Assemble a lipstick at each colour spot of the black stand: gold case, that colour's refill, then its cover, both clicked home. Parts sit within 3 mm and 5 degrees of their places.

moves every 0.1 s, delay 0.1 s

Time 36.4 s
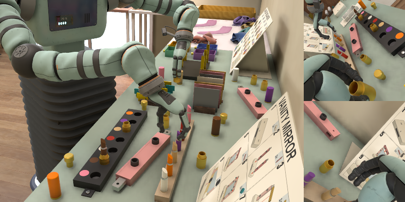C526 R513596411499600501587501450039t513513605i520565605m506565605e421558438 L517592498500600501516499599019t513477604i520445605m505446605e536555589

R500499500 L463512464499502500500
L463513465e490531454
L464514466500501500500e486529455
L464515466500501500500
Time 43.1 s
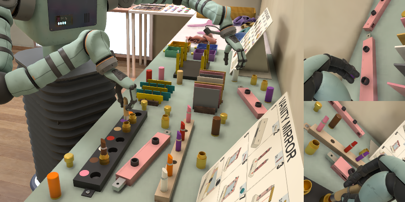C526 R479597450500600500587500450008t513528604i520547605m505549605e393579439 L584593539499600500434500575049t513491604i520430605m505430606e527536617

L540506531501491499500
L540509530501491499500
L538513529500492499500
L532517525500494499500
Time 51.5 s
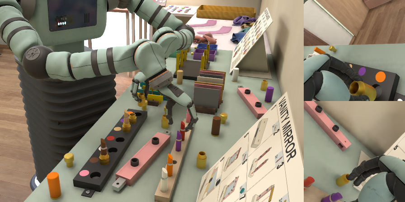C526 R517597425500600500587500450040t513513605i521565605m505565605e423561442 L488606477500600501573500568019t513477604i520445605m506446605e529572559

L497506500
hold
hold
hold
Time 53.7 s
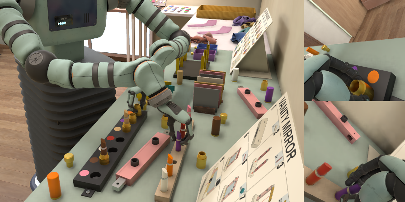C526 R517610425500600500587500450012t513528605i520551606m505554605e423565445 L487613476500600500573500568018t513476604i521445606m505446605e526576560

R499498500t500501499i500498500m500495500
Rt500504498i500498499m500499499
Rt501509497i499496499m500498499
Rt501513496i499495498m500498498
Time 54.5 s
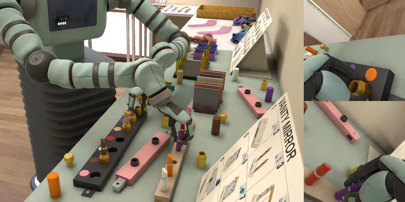C526 R518610425500600500587500450008t513530605i520550606m506553605e423565445 L487615476500600500573500568018t513476604i521445606m505446605e526576560

Rt501509497 Lt500492498i499505499m500504499
Lt500497500i500502500m500501500
L499499501t500501500i500499500m500499500
Rm499495499 Lt500501500i500498500m500499500
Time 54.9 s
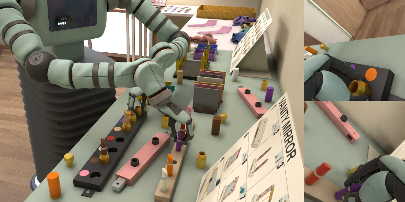C526 R518610425500600500587500450008t513530605i520549605m506552605e423565445 L487615476500600500573500568020t513477605i521445606m505446606e526576560

Lt500502500i500498500m500498500
Lt500502500i500497500m500497500
R499497501t501510497m500495498 L499497500t500505500i500494500m500493500
R498491501 L499490500t500510500i499490500m500489500
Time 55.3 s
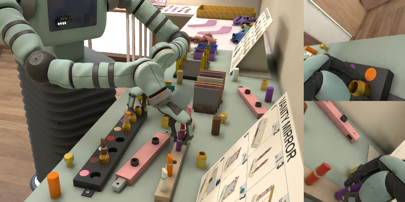C526 R518610425500600500587500450008t513530605i520549605m505552605e423565445 L487615477500600500573500568025t513480605i521442606m505443606e526576560

R497484502 L501482501t500512500i499489499m500488500e504495497
R491480510e493498492 L507474503500498500500t500509500
R483479520 L516469506500496500500m501496500
R473481529t501511496i499494498 L529471510500492500500
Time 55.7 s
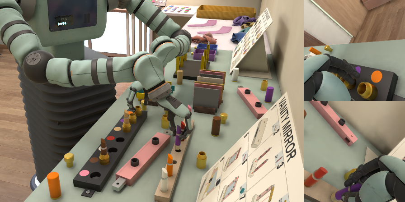C526 R515603428500600500587500450008t513530605i520549605m505552605e419566442 L490606477500600500572500570048t512491605i520430605m505431606e530571561

R467485536 L539477513500489500500
R466489539 L545482515500487500500
R466491540i498494498 L548486515501485500500
R465493540 L548490515501484500500
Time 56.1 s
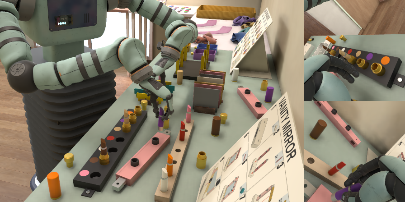C526 R501598443501600500587499450008t513531604i521549605m505552605e408574442 L508597483499600500558500581049t512492605i520430605m506430606e535562573

R465494539 L547492515500483499500e503490525
R467495536e488514506 L545493514500482499500e501492522
R472497531e490511506 L544494514500482499500
R480501522 L543495513500483499500
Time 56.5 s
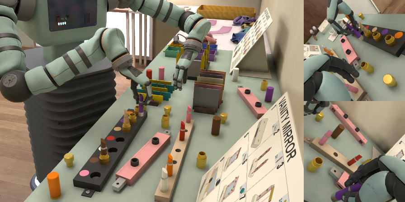C526 R487596459501600500587499450008t513531604i520549605m505552605e402581444 L529594490500600500535500594049t512492605i520430605m506430606e536558584

R488503513 L541497513500483500500
R494502506 L541497513500482500500
L541497513500482499500
L541498513501483499500
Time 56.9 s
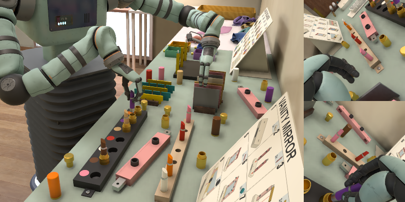C526 R483597464500600500587500450008t513531604i520549605m505552605e400583446 L548593496499600500509500600049t512492605i520430605m506430606e536554591

L541498513501483499500
L541498513500482499500
L542499513500482499500
L544500514500482499500
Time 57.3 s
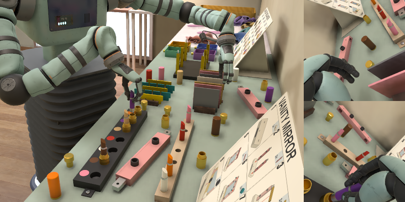C526 R483597464500600500587500450008t513531604i520549605m505552605e401583446 L567593502499600500482500598049t512492605i520430605m506430606e536551592

L545500514500483499500
L547501514500483499500
Rt500510497m500494497 L548503515500483499500
L547505515500485499500
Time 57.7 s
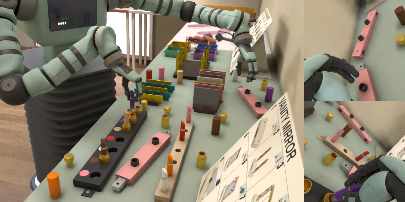C526 R483597464500600500587500450008t513531604i520549605m505552605e401583446 L588594509499600500457500590049t512492605i520430605m506430606e537551589

L547506514500487499500
L542509512500489499500
L535512511501491499500
L522512507501494499500
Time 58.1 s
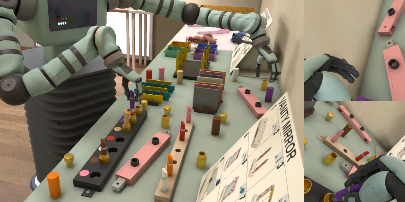C526 R483597464500600500587500450008t512530605i520549605m505551605e401583446 L608598515499600499440500580049t512492605i520430605m506430606e539552579

L509509503
R498498501 L501504501
L499500500
hold
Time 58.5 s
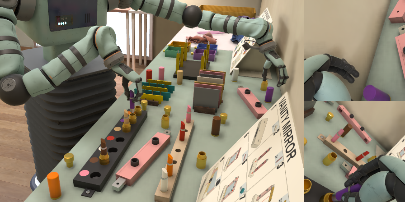C526 R483597464500600500587500450008t512530605i520549605m505551605e400583446 L613602517499600500437499578049t512492605i520430605m506430606e539553576

L498498499
hold
hold
L497497500
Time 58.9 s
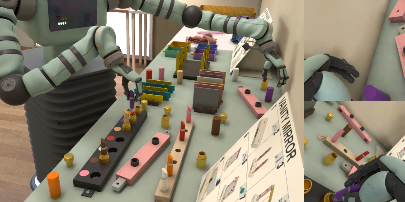C526 R483597464500600500587500450008t512530605i520549605m505551605e400583446 L613602516499600500438500578049t512492605i520430605m506430606e539553575

hold
L497498500
hold
hold
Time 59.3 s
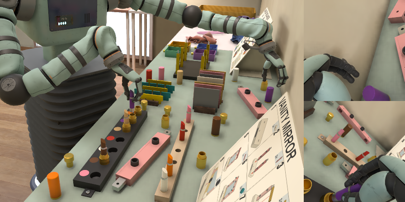C526 R483597464500600500587500450008t512530605i520549605m505551605e400583446 L613602516499600500438500578049t512492605i520430605m506430606e539553576

hold
R499500500 L498505501t500495500i500506500m500506500
R500502499 L498514501
R500503500 L498520500t500494500m500506500
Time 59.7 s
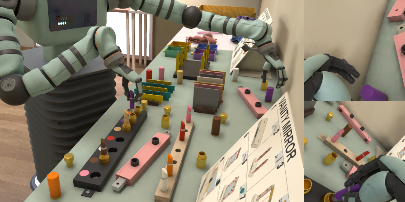C526 R483598464500600500587500450008t512530605i520549605m505551605e400583446 L613606516499600500438499578042t512489605i520434605m506434606e539555575

R499504500 L499521500t500496500i500504500
R498505500 L498515500i500501500m500502499
R498504500 L498507500t500494499i499504500m500504499
L498502501t500499500i500501500m500501500
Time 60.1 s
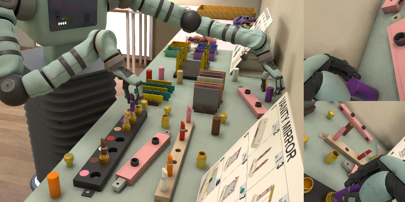C526 R483600464500600500587500450008t512530605i520549605m505551605e399584446 L613614516499600500438499578034t513484605i520437605m506438605e537558572

Lt500496499i500503500m500502500
Lt500501500i500499500m500498500
R499499500 Li500499500
R499500500t502513495 Lt500499500i500502500m500503500
R499504501t502515495i499493498m500493497 Lt500496500i500504500
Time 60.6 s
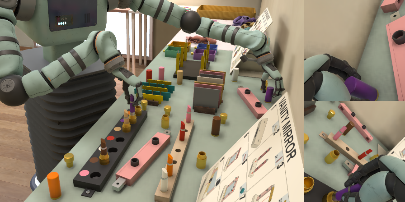C526 R483600464500600500587500450008t513530605i520549605m505551605e399584446 L613614516499600500438500578032t513483604i520438605m506439605e537558572

R498509501 Li500504500m500505500
R498511500 Lt500496500i500504500m500505500
R499511500m499493497 Lt500497500i500504500m500505500
R499509500 Lt500497500i500504500m500505500
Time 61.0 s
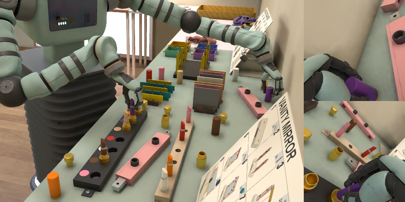C526 R483606464500600500587500450007t513530605i520549605m506552605e397585447 L613614516499600500438500578022t513479604i520443605m506445605e537558572

R498507500 Lt500501500m499500500
R498505500 Lt500495499i500501499m500502499
R499506500 Lt501489497i499503499m500504498
R499507500 Lt501484496i499505498m500506497
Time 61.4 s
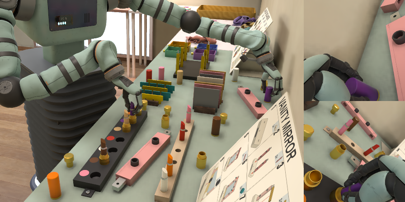C526 R483608464500600500587499450007t513531605i520548605m505551604e396585447 L613614517500600500438500578020t513478604i520444605m505446605e537558572

R499507500 Lt501486496i499506498
Li499508498m499507497
Lm500507498
hold
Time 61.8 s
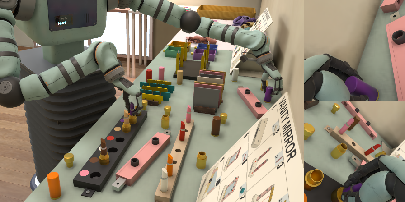C526 R483609464501600500587499450006t514530605i520547605m505551604e396586447 L613614517499600500438500578019t513477604i520444605m505447604e537558572

Lm500506498
hold
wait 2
Rt500515494 L500498500
hold
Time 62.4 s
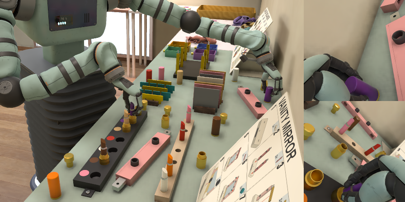C526 R483609464501600500587499450006t514530605i520547605m505551604e396586447 L613614517499600500438500578019t513477604i520444605m505447605e537558571

hold
hold
R499501500t500507498i499498499m500497499 L497490498t502484495i499509498m500508497
R499499500t500500501i500500501m500499500 L495482494t502483495
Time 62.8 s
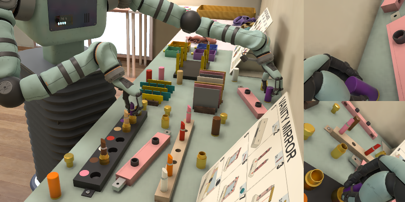C526 R483608464500600500587500450006t514530604i520547605m505551604e396586447 L613612516499600500438500578019t513477604i520444605m505447605e538557572

R499499500t500499500i500501500m500501500 L487476485i499510497
Rt500499500i500502500m500502500 L477472475m499508497
Rt500499499i500502499m500503500 L469474470
R498497501t500498500i500503500m500503500 L465479468
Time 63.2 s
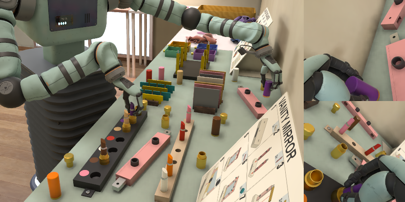C526 R483609464500600500587500450011t514528605i520549605m505553604e397586447 L604602506500600500437500578018t513477604i521445605m505447605e538555576

R499491501t500490500i500510500m500509501 L462482468
R499483500t499486500i500515500m500514501 L460485468
R499476499t499483500i500517500m500517501e509493496 L459488470
R499473497i500512500m501511500e510491494 L458489471
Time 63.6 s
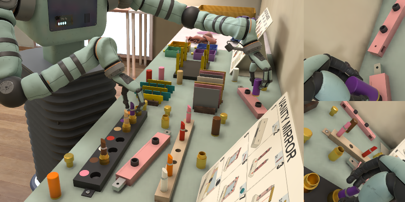C526 R483602464500600500587500450037t513515605i520563605m505567605e399584446 L588596492500600500437500578018t513477604i521445605m505448605e539554576

R499474484i500507500m501504500 L456489472
R499478468 L455490474
R498482456m500499500 L454491475
R498486450 L453492476
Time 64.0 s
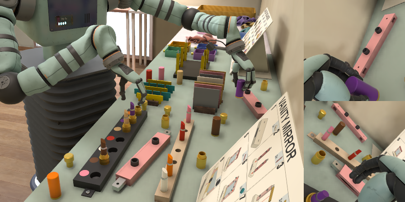C526 R483593451500600500587500450050t512509605i520570605m506571605e398578440 L568593480500600500437500578018t513477604i521445605m505448605e538556571

R499488448 L453493479
R499490449 L452493481
R498493453 L451493483
R498496459 L451493485
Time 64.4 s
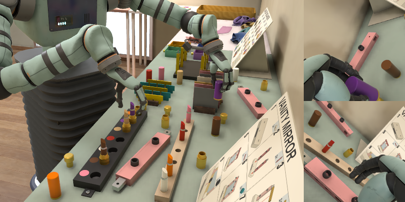C526 R484589429500600501587500450050t512508605i520570605m505571605e394572433 L547590471500600500437500578018t513477604i521445605m505448605e537558563

R499499471 L450494487
R499501484 L449495488
R499501494 L449495490
L449495492
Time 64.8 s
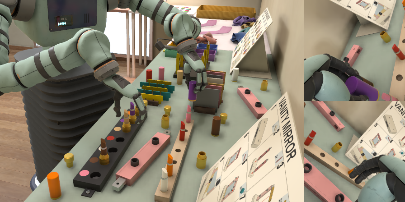C526 R484590420500600500587500450050t512508605i520570605m505571605e393570432 L525588465500600500437500578018t513477604i521445605m505448605e534560553

L448496494
L448496496
L448496499
L449497500
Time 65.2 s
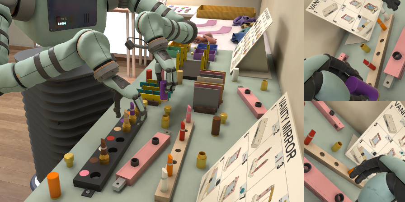C526 R484590420500600500587500450050t512508605i520570605m505571605e393570432 L503587463500600500438500578018t513477604i521445605m505448605e529563541

L453498502
L460499504
L472500504
L483501504e491506493
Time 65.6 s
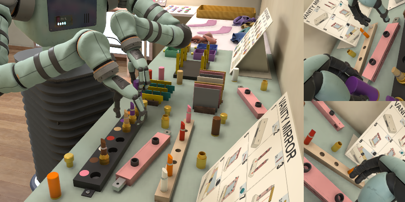C526 R483590420500600500587500450050t512508605i520570605m505571605e393570432 L485588463500600500438500578018t513477604i521445605m505448605e523564532

L492500503
hold
hold
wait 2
L500499502
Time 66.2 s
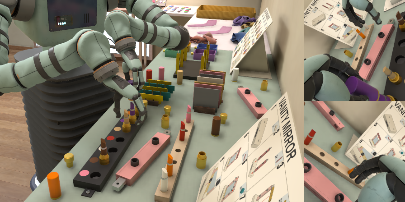C526 R483590420500600500587500450050t512508605i520570605m505571605e393570432 L484588464500600500438500578018t513477604i521445605m505448605e522565531

R500498502
L500499502
hold
hold
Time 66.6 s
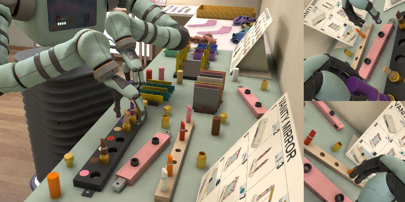C526 R484590420500600500587500450050t512508605i520570605m505571605e393570432 L484588464500600500438499578018t513477604i521445605m505448605e522565531

hold
L499500500
L498503499
L499509499
L499515500
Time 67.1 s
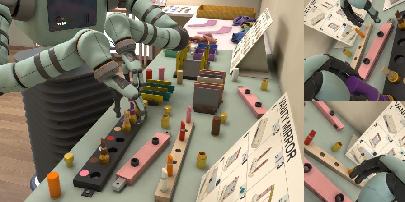C526 R484590420500600500587500450050t512508605i520570605m505571605e393570432 L484591463500600500438499578018t513477604i521445605m505448605e521567532

L499519501
L499520502
L500517502
L500512501
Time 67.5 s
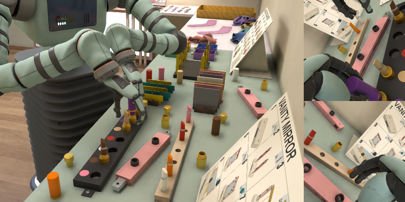C526 R484590420500600500587500450050t512508605i520570605m505571605e393570432 L483600463500600500438499578018t513477604i521445605m505448605e520571535

L499508501
L499506501
L500506501t502482494i498510497m500506498
L500507501
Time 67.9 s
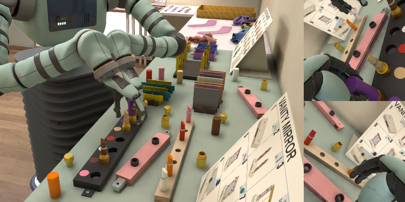C526 R484590420500600500587500450050t512508605i520570605m505571605e393570432 L484603463500600500438500578018t513477604i520445605m505447605e519573536

L499506502
L499506502
L500507501
L500507501
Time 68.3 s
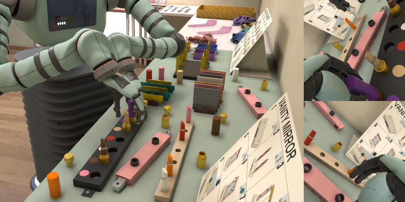C526 R483590420500600500587500450050t512508605i520570605m505571605e393570432 L483605464500600500438500578018t512476604i520445605m505447605e519573537

hold
hold
hold
hold
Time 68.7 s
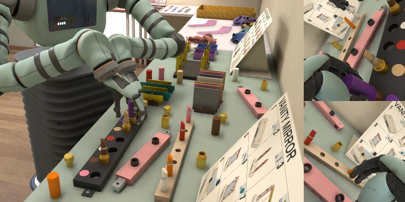C526 R484590420500600500587500450050t512508605i520570605m505571605e393570432 L484606464500600500438500578017t512476604i520445605m505448605e519573537

L499501500t501491498i499506499m500503499
L499499500t501500500i500501500m500501500
Lt500501500i500499500m500499500
L499498501t500501500i500498500m500498500
L499493501t500501500i500497500m500497500
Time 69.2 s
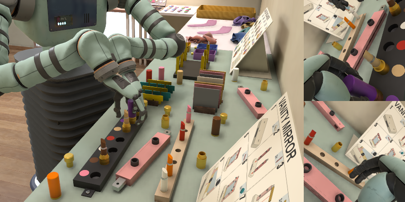C526 R484590420500600500587500450050t512508605i520570605m505571605e393570432 L483606463500600500438499578021t512479604i520443605m505447605e519573536

L499487501t500502500i500497500m500497500
L499480501t500504500i500496500m500494500
L499476501t501503500m500494500
L499479501
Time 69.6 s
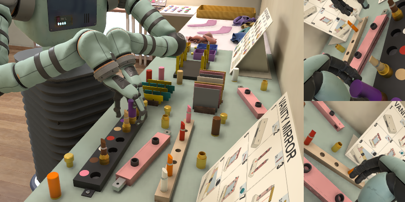C526 R484590420500600500587500450050t512508605i520570605m505571605e393570432 L483598463499600500438500578029t512482604i520439605m505441605e519571534

L499484502
R500499501
L499496501
Lm501500501
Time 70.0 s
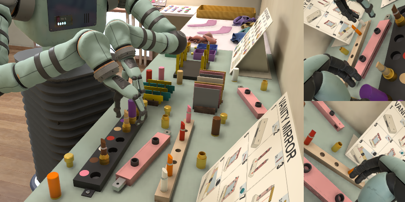C526 R484590420500600500587500450050t512508605i520570605m505571605e393570432 L483594463499600500438500578031t513482604i520439605m505439605e520570533

hold
Lt500498500i500503500m500502500
L500500501t500496501i500505500m500506500
Li500505500
L499500501t500496500i500506500m500505500
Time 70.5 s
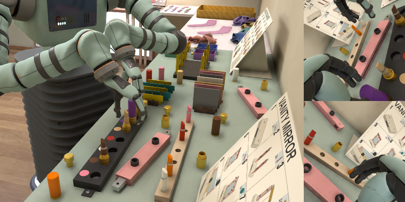C526 R484590420500600500587500450050t512508605i520570605m505571605e393570432 L483595463499600500438499578025t513480605i520442605m505442605e520570533

Lt500495500i500506500m500506500
L500499501t500495500i500506500m500506500
L500500501t500495500i500506500m500506500
Lt500495500m500504500
